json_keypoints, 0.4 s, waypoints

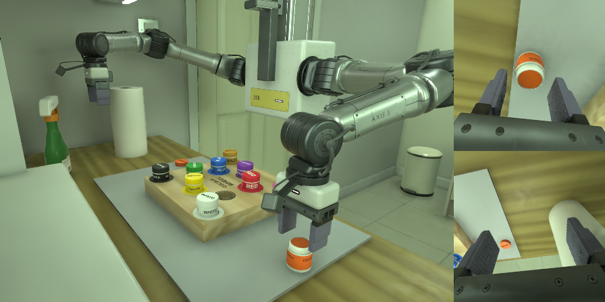R 642 -224 238, 0 0 -100, 1 -100 0, 94. L 502 534 77, 0 0 -100, 1 -100 0, 57. Base. Camera 878 828 366, -56 -78 -29, -81 58 1
{"right": {"points": [641.9, -223.2, 358.1, 641.3, -166.8, 237.9, 642.6, -280.3, 238.2]}, "left": {"points": [502.3, 534.2, 197.2, 502.7, 495.7, 77.1, 501.6, 573.0, 77.2]}, "base": [0.0, 0.0, 0.000]}

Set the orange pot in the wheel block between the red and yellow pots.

{"right": {"points": [641.7, -223.2, 358.2, 641.1, -166.8, 238.0, 642.4, -280.3, 238.4]}, "left": {"points": [503.2, 533.8, 162.5, 503.6, 495.3, 42.4, 502.5, 572.7, 42.5]}}
